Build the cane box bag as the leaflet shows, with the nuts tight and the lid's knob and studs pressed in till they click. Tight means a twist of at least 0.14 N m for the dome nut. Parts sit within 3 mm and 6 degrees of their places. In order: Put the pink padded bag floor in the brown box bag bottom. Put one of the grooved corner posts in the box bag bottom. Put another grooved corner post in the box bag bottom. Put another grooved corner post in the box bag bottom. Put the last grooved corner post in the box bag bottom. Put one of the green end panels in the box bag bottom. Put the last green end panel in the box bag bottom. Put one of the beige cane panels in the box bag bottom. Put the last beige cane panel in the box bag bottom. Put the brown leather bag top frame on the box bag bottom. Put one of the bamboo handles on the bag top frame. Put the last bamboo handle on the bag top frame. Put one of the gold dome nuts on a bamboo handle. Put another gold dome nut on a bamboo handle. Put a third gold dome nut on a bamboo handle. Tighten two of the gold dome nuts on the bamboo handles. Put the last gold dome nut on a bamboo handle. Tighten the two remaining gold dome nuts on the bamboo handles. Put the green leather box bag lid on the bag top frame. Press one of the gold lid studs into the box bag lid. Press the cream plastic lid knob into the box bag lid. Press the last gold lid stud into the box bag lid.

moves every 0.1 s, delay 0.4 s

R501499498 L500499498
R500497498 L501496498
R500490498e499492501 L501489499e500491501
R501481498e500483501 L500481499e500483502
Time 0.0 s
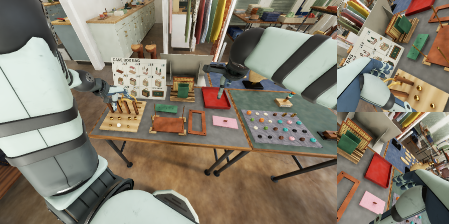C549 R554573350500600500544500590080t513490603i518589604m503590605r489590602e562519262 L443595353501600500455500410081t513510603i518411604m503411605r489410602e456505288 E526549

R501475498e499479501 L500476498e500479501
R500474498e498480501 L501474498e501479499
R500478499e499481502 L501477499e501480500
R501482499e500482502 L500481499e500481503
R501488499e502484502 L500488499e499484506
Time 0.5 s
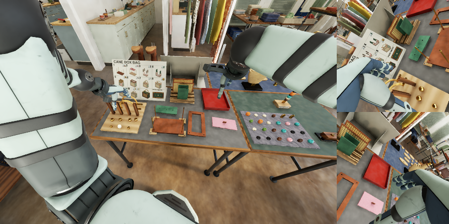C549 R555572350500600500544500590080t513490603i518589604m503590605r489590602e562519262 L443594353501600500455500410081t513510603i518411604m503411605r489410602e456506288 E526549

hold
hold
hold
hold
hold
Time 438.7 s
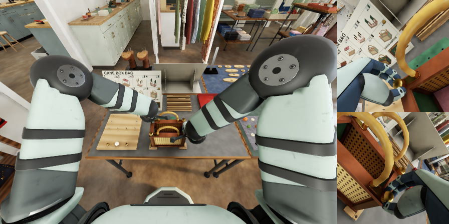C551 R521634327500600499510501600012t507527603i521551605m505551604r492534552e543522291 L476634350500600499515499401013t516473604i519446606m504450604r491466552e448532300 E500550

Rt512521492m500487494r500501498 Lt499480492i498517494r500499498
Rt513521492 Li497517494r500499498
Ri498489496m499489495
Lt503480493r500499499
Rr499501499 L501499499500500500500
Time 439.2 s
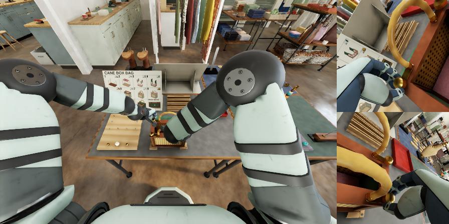C551 R521634327500600500557500582012t507527603i520550605m505553605r492534549e532527292 L476634350500600500466500406009t511472603i521446605m505454603r491465549e430533298 E500550

L501499499
hold
hold
Rt511522491 L501499499t504481492i497518493m500502500
hold
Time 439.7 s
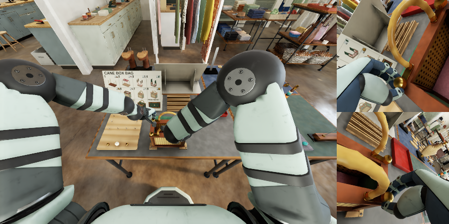C551 R521634327500600500557500582012t509526604i520551605m505552605r491535547e532527293 L475634350500600500466500406009t511471603i521446606m505453603r491464547e429533299 E500550

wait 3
R500499500t507513496i499493498m500495498 L503499498500500500500t502489496i497510497m500501499
R499499500500499500500t501501500i500499500m500499500 L505499497t500499500i500501500m500500499
R499499500500498500500t500499500i500501500m500501500 L505499497500498500500t500501500i500499500m500499500
R499499500501494501500 L504499497500494500500
R500500499500478501500t501500500i500501500m500501500 L504499497500479500500t501500500i500499500m500499501
R502500498500461500500t501500500i500502500 L504499498499462500500t501501500m500498500
R503500498500456500500t501497500i500505500m500503499e536490500 L505499498500456500500t501504500i500496500m500495500
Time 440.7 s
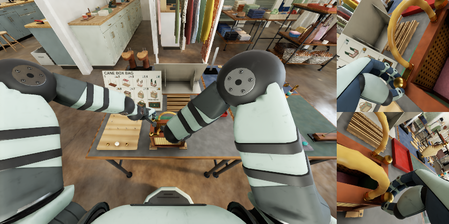C551 R521634327500600500556500583015t509525604i521552605m505552605r491536547e532527293 L475634350500600500467500405011t511472604i522445606m505453603r491464547e429533299 E500550

R503500498500458500500t502496500i500505500m500504499r500499504e532488494 L504499499501457500500t501507500i499495499m500490500r500501504
R501499498500461500500t503496500r501498505e530489493 L502499499501459500500t502506500i498497499m501490500
R499498498500470501500t503499500i500502500r501498506e531495498 L500499498500468501500t501504501i498500500m501491501r500501504
R499498499500480501500m500500501r500499505 L500499498500479501500t500501500i499502500m501497501r500501504
R500500499500489500500 L499499499500489500500m500501501r500501504
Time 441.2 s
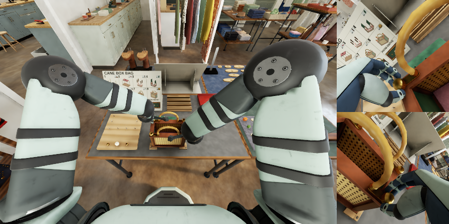C551 R520634327500600500502500600021t510522604i520555605m505556605r491536547e542523293 L476634350501600499522499402018t512476604i522442606m505448604r491464547e444532300 E500550

Rr500500502 Lt500499500r500501504
hold
Rr500500501
hold
hold
